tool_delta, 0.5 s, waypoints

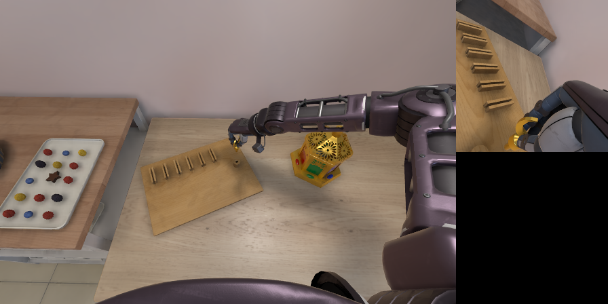R 28 519 384, -5 100 3, -83 -6 55, 0, tips 13 33 104, 20 45 106, 6 45 105, -8 34 52, -18 34 47. Base. Head 0 56. Camera 632, 0 83 56, 100 0 0

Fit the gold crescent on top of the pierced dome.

R469454395500497538500t502511495i498493498m500493497r500500497l500501497 B499501500
